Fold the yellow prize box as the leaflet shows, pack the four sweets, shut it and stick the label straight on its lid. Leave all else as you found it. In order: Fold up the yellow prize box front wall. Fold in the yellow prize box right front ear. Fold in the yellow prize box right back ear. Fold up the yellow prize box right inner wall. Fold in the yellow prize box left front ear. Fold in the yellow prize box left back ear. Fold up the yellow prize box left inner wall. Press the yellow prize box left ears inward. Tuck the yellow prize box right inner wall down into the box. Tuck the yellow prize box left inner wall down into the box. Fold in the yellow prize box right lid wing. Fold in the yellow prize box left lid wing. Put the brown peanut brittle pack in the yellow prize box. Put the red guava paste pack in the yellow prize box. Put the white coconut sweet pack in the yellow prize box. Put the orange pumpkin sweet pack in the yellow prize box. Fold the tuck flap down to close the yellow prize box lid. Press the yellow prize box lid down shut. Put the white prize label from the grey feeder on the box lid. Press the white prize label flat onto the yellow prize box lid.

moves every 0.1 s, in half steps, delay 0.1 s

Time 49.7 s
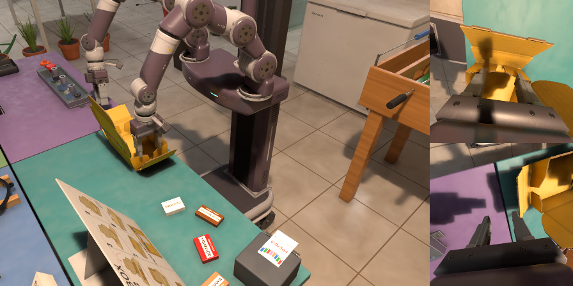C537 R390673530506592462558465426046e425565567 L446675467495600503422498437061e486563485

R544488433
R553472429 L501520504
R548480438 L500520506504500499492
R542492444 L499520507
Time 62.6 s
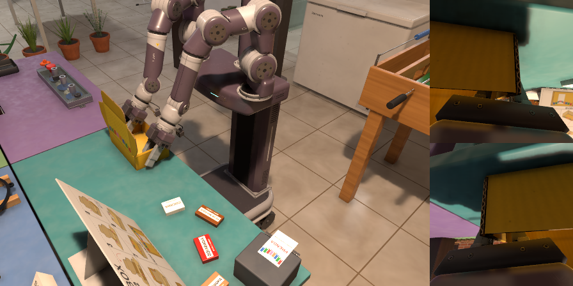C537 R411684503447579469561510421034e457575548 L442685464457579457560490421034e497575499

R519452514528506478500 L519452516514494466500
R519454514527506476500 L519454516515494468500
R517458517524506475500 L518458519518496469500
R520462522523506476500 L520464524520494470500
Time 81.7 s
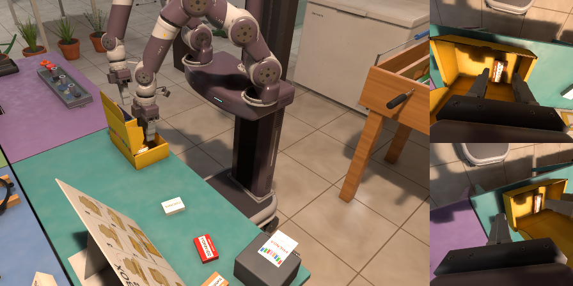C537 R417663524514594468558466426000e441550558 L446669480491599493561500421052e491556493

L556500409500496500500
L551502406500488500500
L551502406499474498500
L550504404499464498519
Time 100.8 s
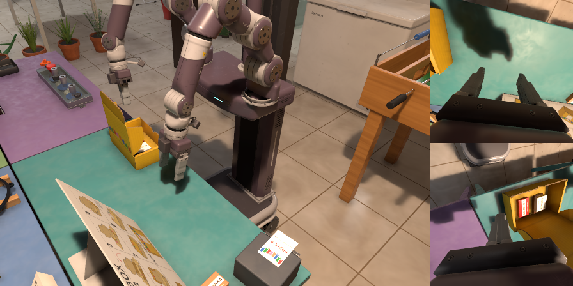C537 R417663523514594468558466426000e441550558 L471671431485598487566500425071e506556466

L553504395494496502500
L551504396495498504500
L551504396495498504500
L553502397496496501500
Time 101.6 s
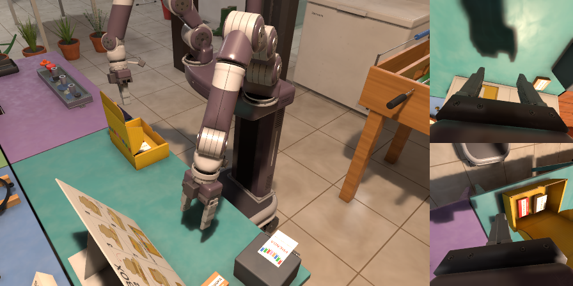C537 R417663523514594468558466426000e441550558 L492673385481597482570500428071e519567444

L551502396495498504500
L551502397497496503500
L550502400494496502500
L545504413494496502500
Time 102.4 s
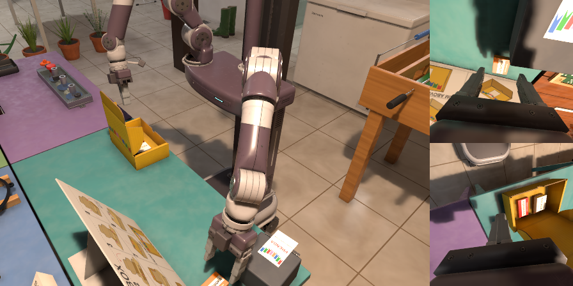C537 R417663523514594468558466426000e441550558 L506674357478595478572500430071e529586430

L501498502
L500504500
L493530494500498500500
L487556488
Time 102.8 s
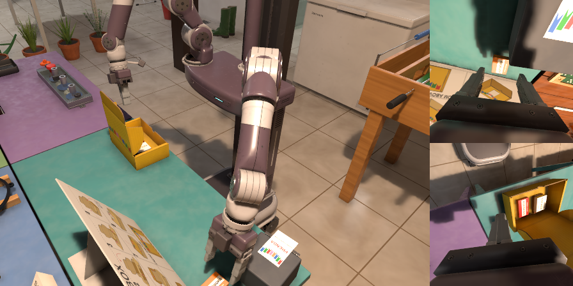C537 R417663523514594468558466426000e441550558 L505678356479595478572500431071e529588429

L486562486500498500500
L487550488
L491532495
L495518498
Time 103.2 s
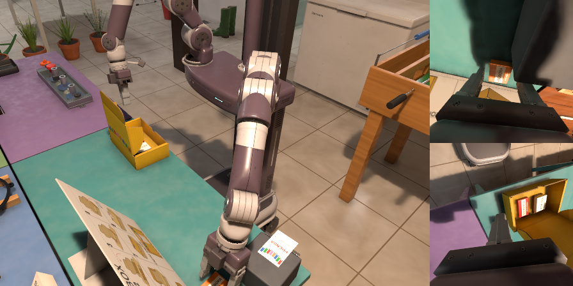C537 R417663523514594468558466426000e441550558 L503688353479595478573500431071e527600426

L498506501
hold
hold
L501496502498500501471
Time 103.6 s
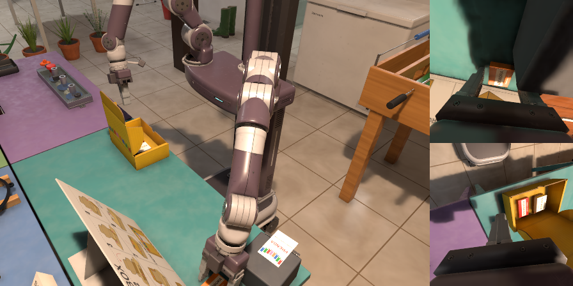C537 R417663523514594468558466426000e441550558 L502689353479595478573500431071e527601426

hold
hold
L501498502500500500496
hold
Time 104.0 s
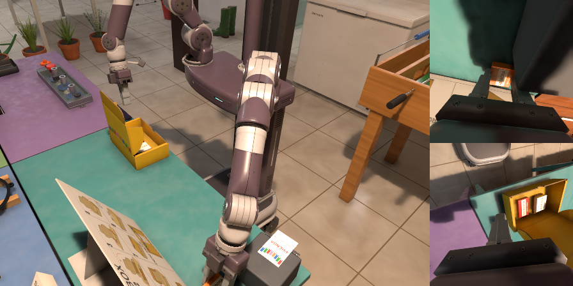C537 R417663523514594468558466426000e441550558 L502689353479595477573500431044e527601426

hold
L501496502
L501486502
L501470502
L501448504
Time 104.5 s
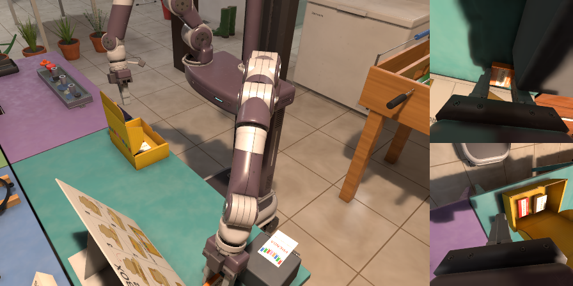C537 R417663523514594468558466426000e441550558 L502687353479595477573500431044e527599426

L500430504
L499426503
L501438502
L501462502
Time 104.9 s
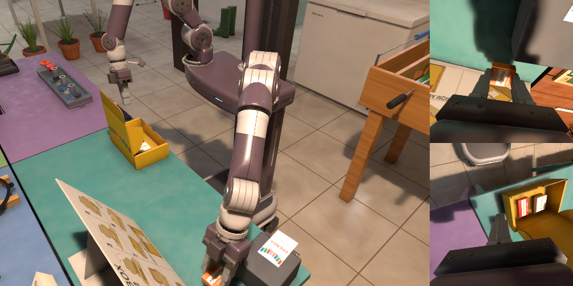C537 R417663523514594468558466426000e441550558 L502673353479595477573500431044e527590429

hold
hold
hold
L492494529
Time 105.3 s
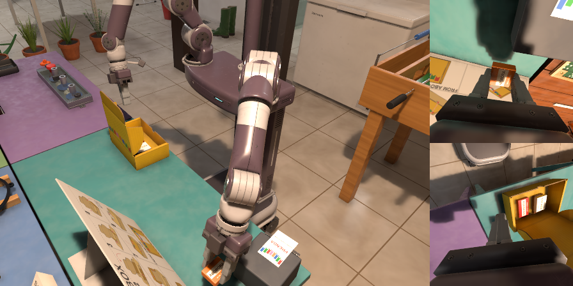C537 R417663523514594468558466426000e441550558 L502671353479595477573500431044e527589429

L482492557501502497500
L473490582503504497500
L466494598505504496500
L464494603505504496500
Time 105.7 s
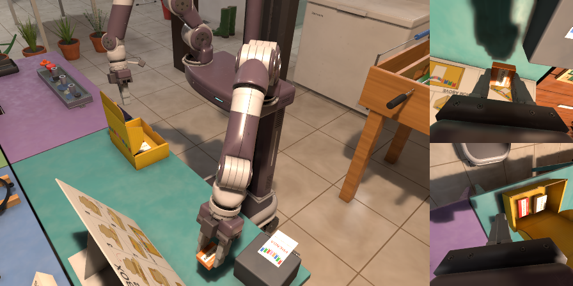C537 R417663523514594468558466426000e441550558 L497670368480596479571499430044e524576436

L464494605507504495500
L463494606507504495500
L463494606506504493500
L463494606506504493500
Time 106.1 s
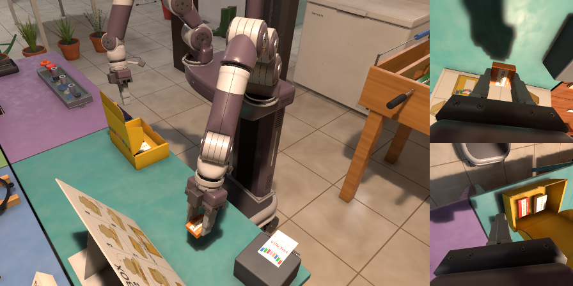C537 R417663523514594468558466426000e441550558 L489670389483597482570499428044e518566446

Re501500502 L463494606508504493500e470462542
L464494605509504494500
L464494603507504495500
L464494603505502496500
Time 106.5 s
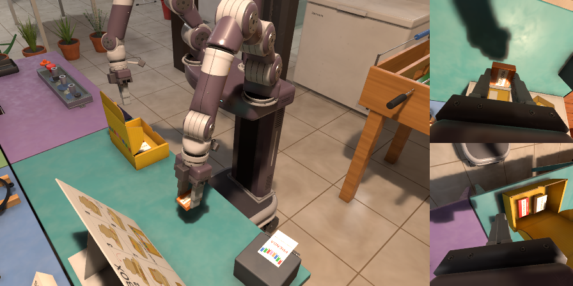C537 R417663523514594468558466426000e441550558 L482669411487598486568498426044e512558456

L462494604505502496500
L463496606506504498500
L464496603504504499500
L464496603
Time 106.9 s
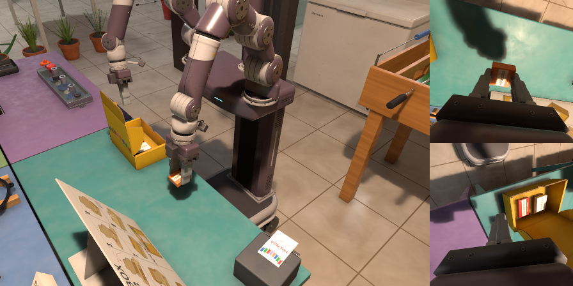C537 R417663523514594468558466426000e441550558 L474668432489599488566498425044e507553467

L464496603503504501500
L464496603501504502500
L463498606501504504500
L459498603500504504500
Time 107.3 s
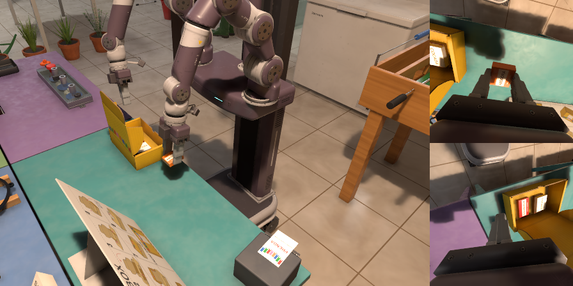C537 R417663523514594468558466426000e441550558 L466668453488599488564499423044e503551479

L456498600498504505500
L448500596498504505500
L440502593499504507500
L432502588499502507500
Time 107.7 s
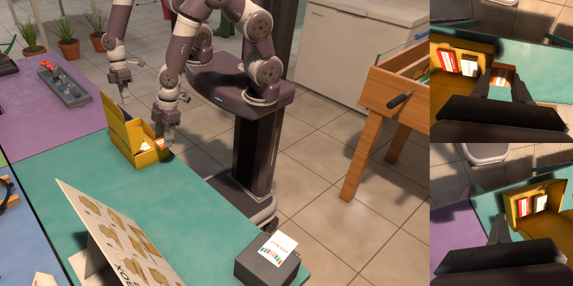C537 R417663524514594468558466426000e441550558 L453668476484598486562499422044e499551491

L428502585499502507500
L427504581498502505500
L424506574496502506500
L415514551
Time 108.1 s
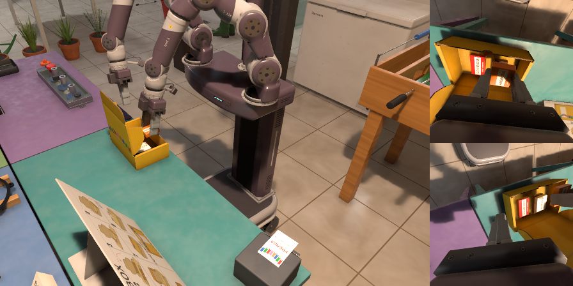C537 R417663524514594468558466426000e441550558 L440669490481597484561499421044e492556501

L410524528498500505500
L431540510
Re501500502 L460550503500500504500e454544503
L483548500
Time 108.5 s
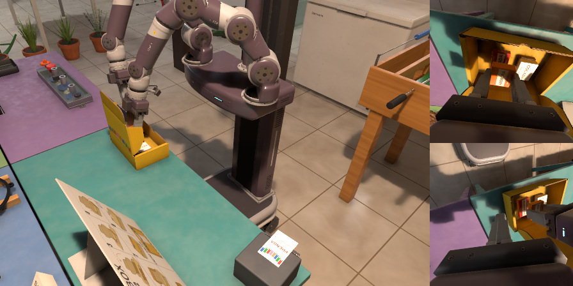C537 R417663523514594468558466426000e441550558 L426678494479596483561499421044e481566504

L496540500
L500528500
L502518499
L502508499
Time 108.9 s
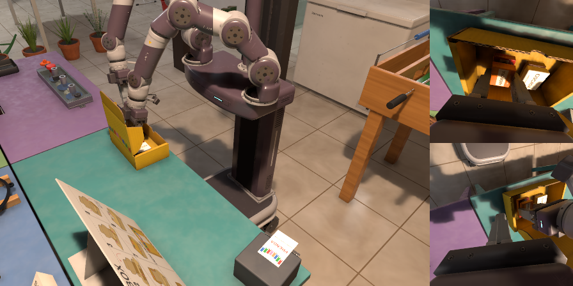C537 R417663524514594468558466426000e441550558 L425684494479596483561500421044e478571504

L502502499500500500513
hold
hold
hold
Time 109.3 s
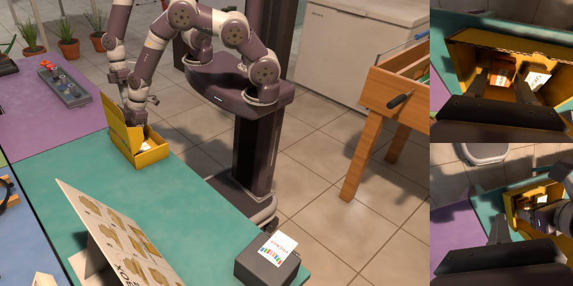C537 R417663524514594468558466426000e441550558 L425684494479596483561500421057e477571504

L504496499502500499500
L503484497508500488500
L504468499517500478500
L507462506518500480500
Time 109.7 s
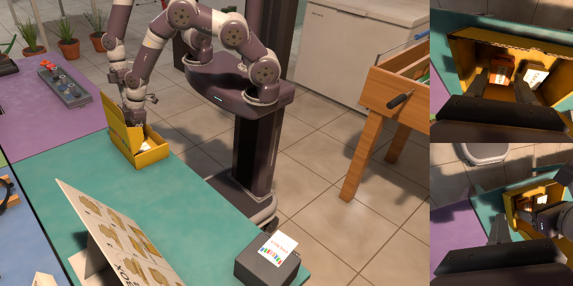C537 R417663524514594468558466426000e441550558 L425680494488599491561500421057e477570502

L514460509511502489500
L529460514500514496500
L543458515495528498500
L556456506491534499500
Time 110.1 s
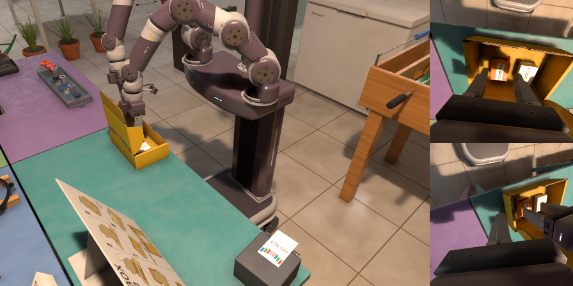C537 R417663524514594468558466426000e441550558 L430673496491599492553498415057e482563502

L562454488491536499500
L561456469491536499500
L557460454491534499509
L554464446491534499500
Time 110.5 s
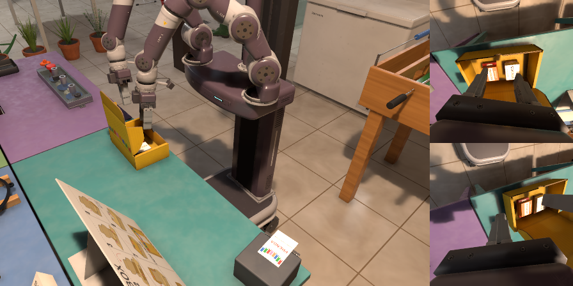C537 R417663524514594468558466426000e441550558 L442664491488599489530493405066e493552500

L555466443491534499500
L554466442491536499500
L554466442490536497500
L552466442488534498500
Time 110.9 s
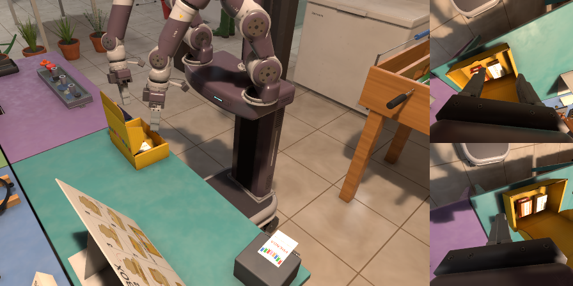C537 R417663524514594468558466426000e441550558 L453657479484598486505487401066e504545496

L553466444489534500500
L553464444489536500500
L550464443491536499500
L543470451491534499500
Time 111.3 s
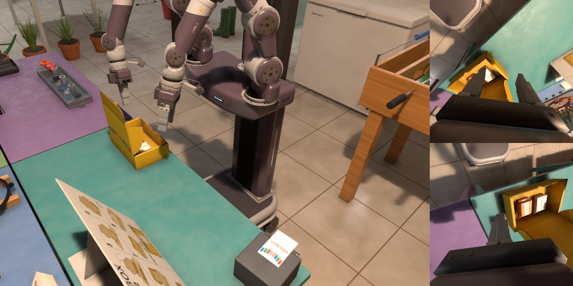C537 R417663523514594468558466426000e441550558 L465649466480597484476480405066e516540493

L534478462491532499500
L522486478493520499500
L510494492496508500500
hold
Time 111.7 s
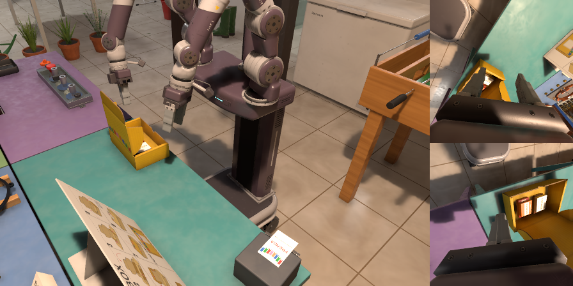C537 R417663523514594468558466426000e441551558 L468647462478596483465476410066e521538493

hold
hold
hold
L502498499
L504498499
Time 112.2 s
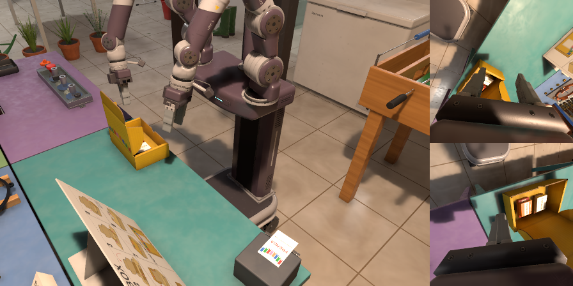C537 R417663523514594468558466426000e441550558 L468647462478596483465476410066e521538493

hold
hold
hold
R513504473497500499500 L487474510494508500500
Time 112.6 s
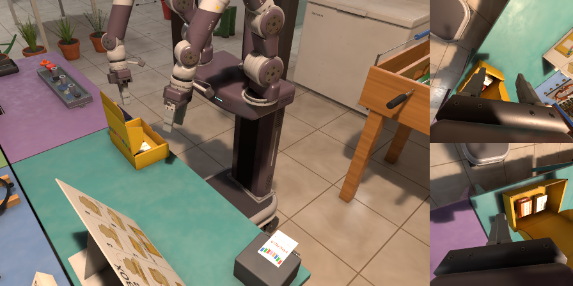C537 R417663523514594468558466426000e441550558 L468646462478596483465476410066e521538493

R524512447492500497500 L471450518488518503500
R528528446490502496500 L454438525486522503500
R522542459490502496500 L442438532488522503500
R513540478 L428442535486522503500
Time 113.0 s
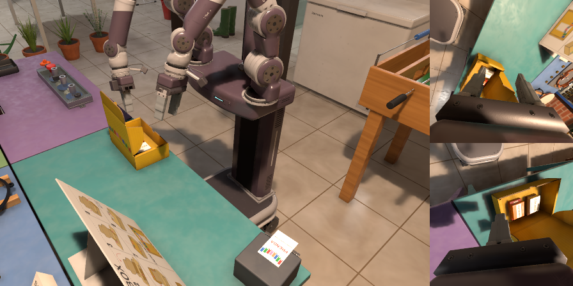C537 R422669513517591463556460428000e439555552 L459635467474594478453467418066e525536497

R504530494 L421450534486522503500
R503524501 L417458535486522503500
R503522501 L415464534486522503500
L412472533486522503500
